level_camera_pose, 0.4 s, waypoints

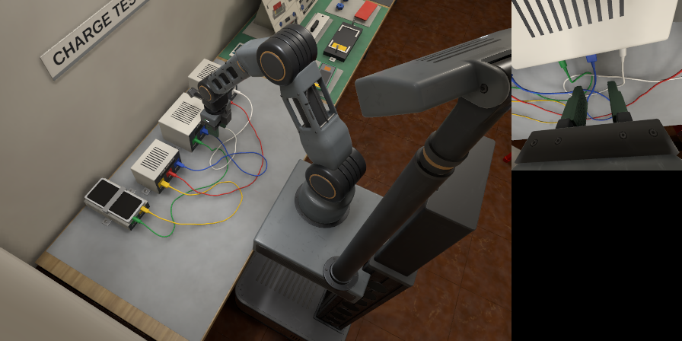R -88 953 744, -1 100 0, 48 0 88, 34. Base. Camera 1050, 3 85 52, 100 -4 0
R478738436499600500548500588034 B500500500

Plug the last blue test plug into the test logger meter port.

R493721428500600500547500588050
